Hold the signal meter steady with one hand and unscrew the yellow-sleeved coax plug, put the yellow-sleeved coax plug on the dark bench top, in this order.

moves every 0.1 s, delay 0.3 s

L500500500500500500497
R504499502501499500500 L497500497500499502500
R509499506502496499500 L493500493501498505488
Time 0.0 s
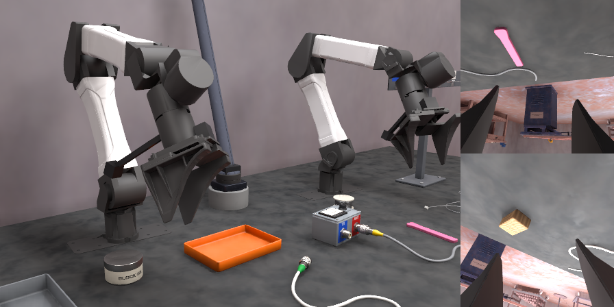C511 R481557401536582455522540589075 L609556488516580442599490512075

R520497514504492498500 L484501487503495511500
R531496523506487497500 L474501480505492518477
R543496531508483496500 L465502473506490524500
R550498536510480495500 L459502468507488528489
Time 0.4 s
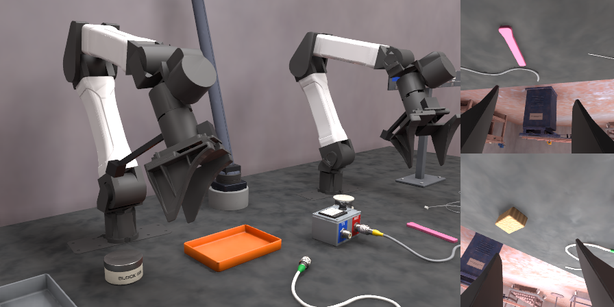C511 R483556402538582457519539590075 L608556487513581443599494514075

R554499539511479495500 L455505466508487530500
R553499541511478495500 L452509464508486532494
R551500541510478495500 L453516465508486532500
R550500541510478495500 L456522465508487532500
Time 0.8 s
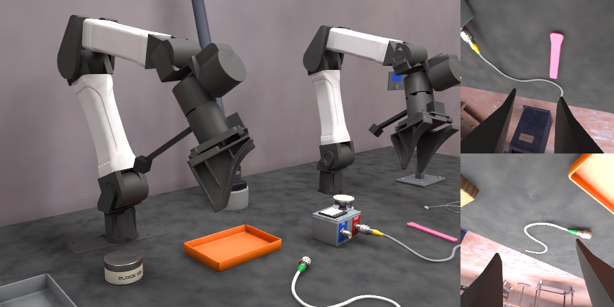C511 R499555413550583476500528596075 L595557476494586449594523527042

R551503542511477495500 L462527468507488529500
R551506544512476495500 L468530473506490524500
R551512544512475495500 L477526481504493517500
R551517542513474494500 L485519488503496510500
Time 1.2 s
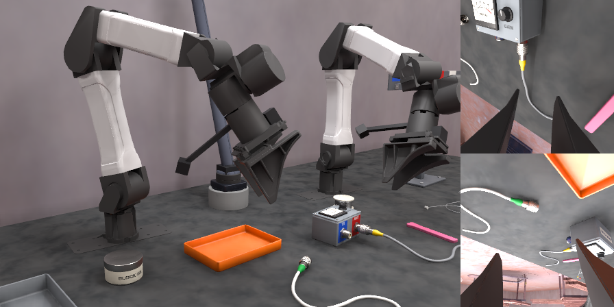C511 R518555429559581502474516595075 L578563463467583454571554545036

R546522538512475494500 L491511493
R539524533510478495500 L496506497
R528522524507484497500 L499502499500500501500
R519517516505490498500
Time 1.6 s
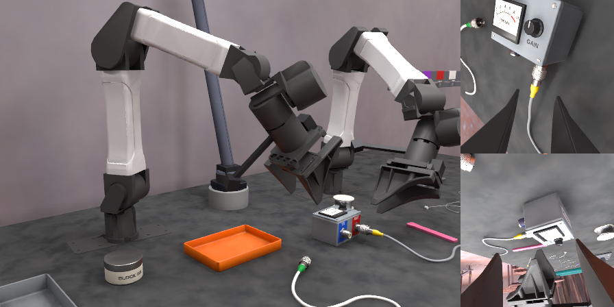C511 R537560445558574534445505583075 L570572456455577455555564554036

R510511509503495499500
R505506504 L499500500
hold
hold
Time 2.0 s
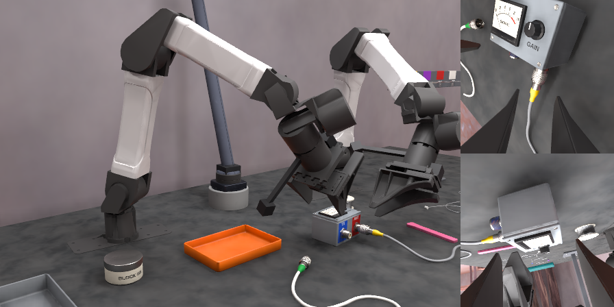C511 R547567453553567551431500572075 L570573456455577455555564554036

R501500501
R503501504499498498500
R506504507498498497500
R509509510498498497500
R511514511498498497500
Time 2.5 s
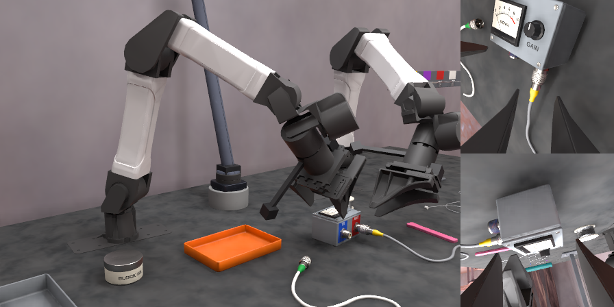C511 R548568454553567552430500571075 L570573456455577455555564554036

R511516511
R510517510499499499500 L499500499
R508514507 L496503499501501499500
R505511504500500500460 L493506498502502497500
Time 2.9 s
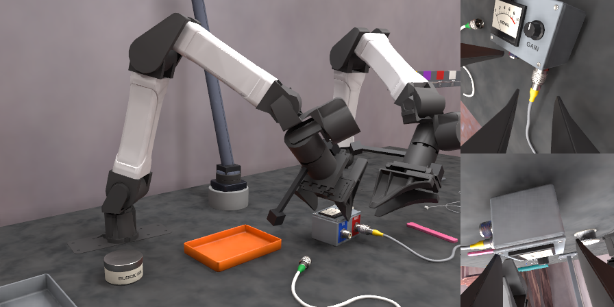C511 R551572458554566552428504569075 L570573456455577455555564554036

R502506502500500500460 L489511496504504494500
R500503501500500500460 L487514495505505492500
R495506500500500502490 L488515495506504491500
R491510498500501505490 L490515495507502491500
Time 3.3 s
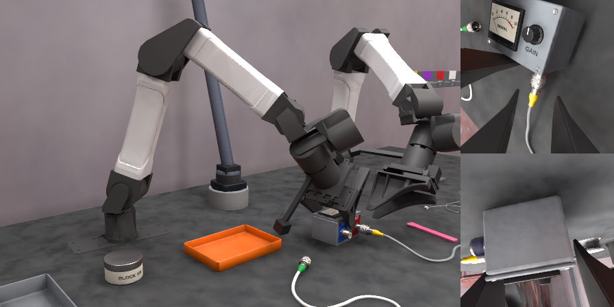C511 R554576460554566552428506569061 L568574455455579457557562554036

R487514497499501507490 L493512496506500493500
R483517497499501508500 L496509497504500495500
R483517497499501509500 L498505498502500497500
R483517498
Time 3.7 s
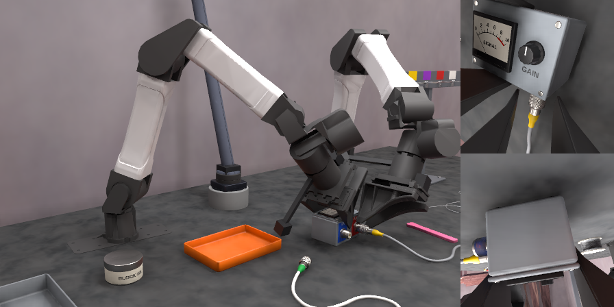C511 R554577459555566552428506569060 L564579453463586466566551556036

hold
hold
L500499500496500506500
L499497499490500514500
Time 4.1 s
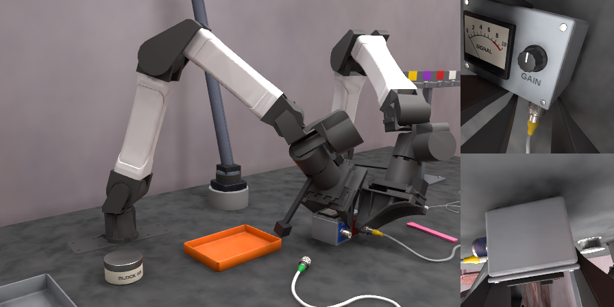C511 R554577459555565552428505569060 L563581453466588468567547557036

L499495499480501524500
L501493498473501531500
L502493500474501530500
L502494500480501524500
L501497501489501514500
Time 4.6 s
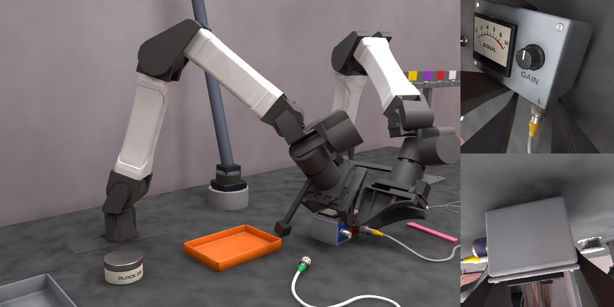C511 R554577459555565552428505569060 L563581453456581461561559553036

hold
L500500501499500502500
hold
hold
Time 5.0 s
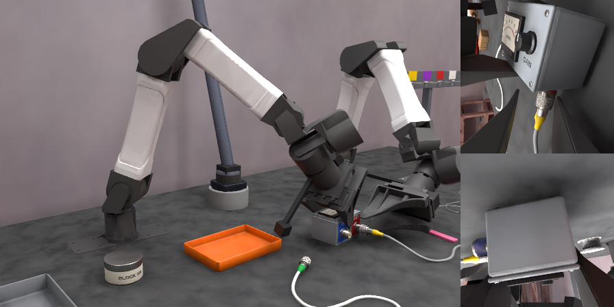C511 R554577459555565552428505569060 L563578452433545441535589529036

L497504499495499503494
L495506498491498506500
L495504497490498509500
L496501497491499508479
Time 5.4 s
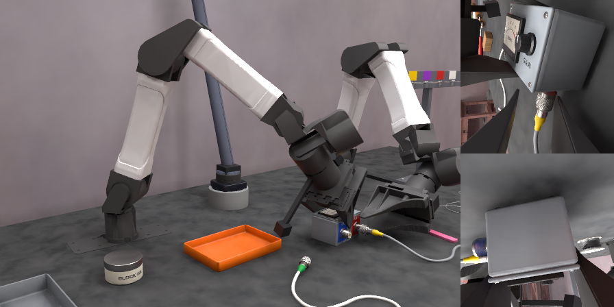C511 R554577459555565552428505569060 L564579452432544441534590528036

L497501499
L498498500499501501500
L499499500509501492500
L499500500519501481500
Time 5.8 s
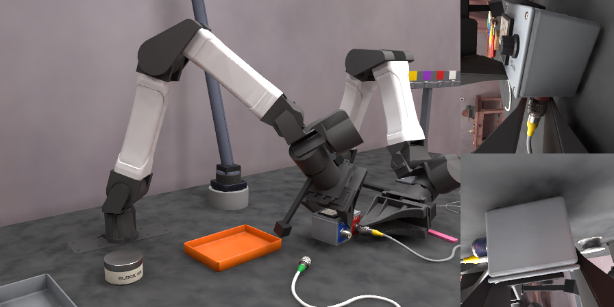C511 R554577459555565552428505569060 L562581451431532435526594519017

L499502501531500468500
L500503502538500459500
L501502503537500460500
L501501503528500469509
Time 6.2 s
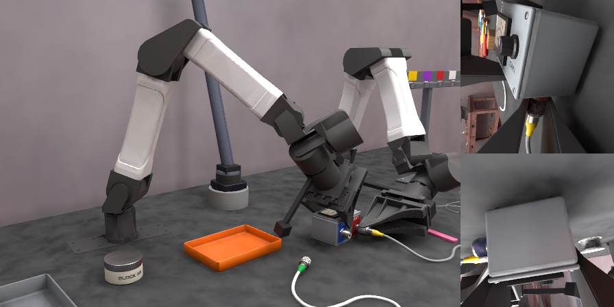C511 R554577459555565552428505569060 L562581451433539437532592524017

L500500501509500490500
L498500499489500513513
L495499497472500532500
L497495496461499542500
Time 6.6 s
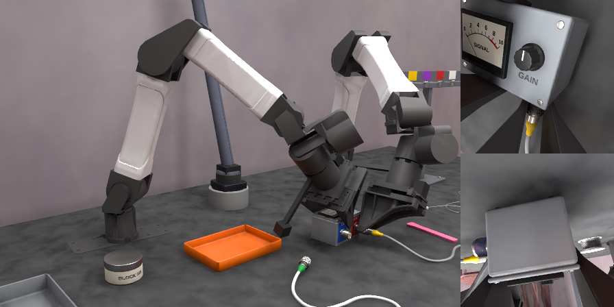C511 R554577459555565552428505569060 L563582452467590471569544558017

L498493498462499540500
L500493501470500531479
L499498503491501510500
L498500502511502490500
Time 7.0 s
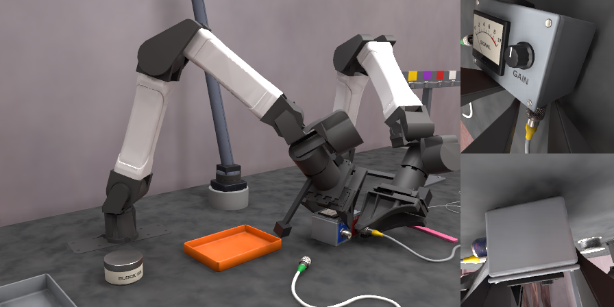C511 R554577459555565552428505569060 L562582451445565449550576542030

L498503503529501471500
L499504505538501460500
L500503505538501460500
L500502505529501469508
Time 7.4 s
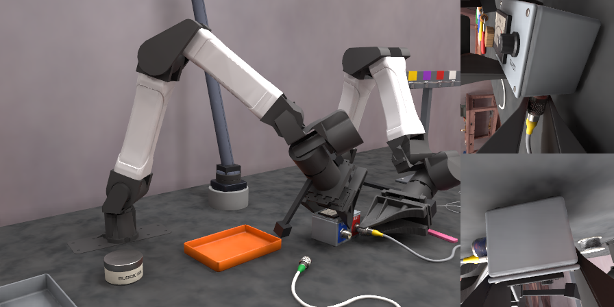C511 R554577459555565552428505569060 L562581451435545438536589528017

L499501503509501491500
L497500501490500513513
L495499499473500532500
L497496497462499541500
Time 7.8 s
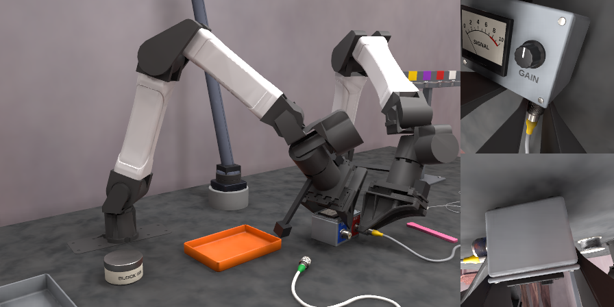C511 R554577459555565552428505569060 L563582452468590470568544558017

L499494498462500540500
L500493501470501531479
L499497503491501510500
L498500503511501489500
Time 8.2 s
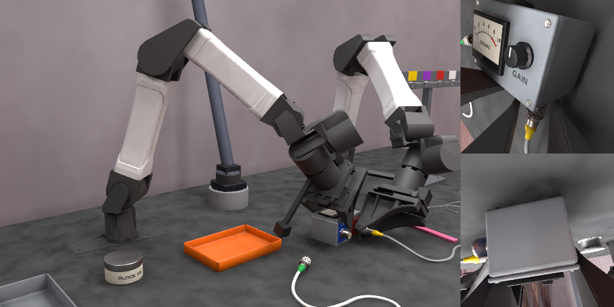C511 R554577459555565552428505569060 L562582451445565448550576542030

L498503503530501471500
L499504504539501460500
L500503505538501460500
L500503505531501466500
